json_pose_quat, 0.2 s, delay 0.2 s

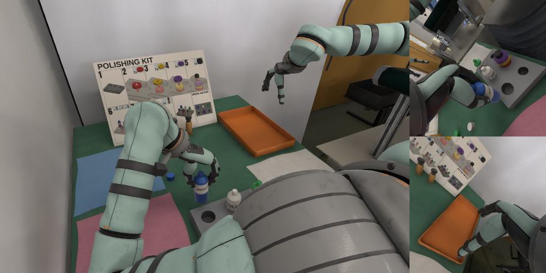R 576 -61 210, 0 0 -100, 100 0 0, 81, tips 13 -10 103, 18 89 104, 3 90 105. L 365 238 124, 1 0 -100, 1 100 0, 27, tips 13 -18 104, 18 -57 105, 4 -58 105. Base. Camera -11 349 532, 78 -24 -58, -30 -95 0
{"right": {"position": [0.576, -0.061, 0.210], "rotation": [0.001, -0.707, -0.707, 0.001], "gripper": 0.081, "thumb": [0.013, -0.010, 0.103], "index": [0.018, 0.089, 0.104], "middle": [0.003, 0.090, 0.105]}, "left": {"position": [0.365, 0.238, 0.124], "rotation": [0.004, 0.004, 1.000, 0.000], "gripper": 0.027, "thumb": [0.013, -0.018, 0.104], "index": [0.018, -0.057, 0.105], "middle": [0.004, -0.058, 0.105]}, "base": [0.000, 0.000, 0.000]}

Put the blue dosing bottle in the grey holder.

{"right": {"rotation": [0.000, -0.707, -0.707, 0.001]}, "left": {"position": [0.336, 0.234, 0.113], "rotation": [0.002, 0.050, 0.999, -0.002], "gripper": 0.012, "thumb": [0.016, -0.038, 0.099], "index": [0.018, -0.045, 0.101], "middle": [0.004, -0.051, 0.103]}}
